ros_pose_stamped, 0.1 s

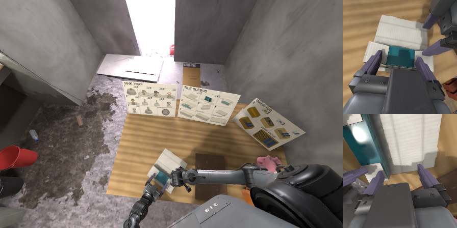R 148 -36 52, 0 0 -100, 49 -87 0, 94. L 177 81 57, 36 -65 -66, -87 -49 0, 94. Base. Camera 213 -27 989, 36 -18 -91, -45 -89 0
right_pose: {position: {x: 0.1478, y: -0.0361, z: 0.0522}, orientation: {x: 0.968, y: 0.251, z: -0.001, w: 0.001}}
right_gripper: {position: 0.0940}
left_pose: {position: {x: 0.1769, y: 0.0809, z: 0.0574}, orientation: {x: 0.786, y: -0.463, z: 0.353, w: 0.207}}
left_gripper: {position: 0.0938}
base: {forward: 0.0000, left: 0.0000, turn_left: 0.000}

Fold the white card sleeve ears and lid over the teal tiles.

right_pose: {position: {x: 0.1476, y: -0.0358, z: 0.0521}, orientation: {x: 0.968, y: 0.250, z: 0.000, w: 0.001}}
left_pose: {position: {x: 0.1765, y: 0.0811, z: 0.0530}, orientation: {x: 0.787, y: -0.463, z: 0.351, w: 0.207}}
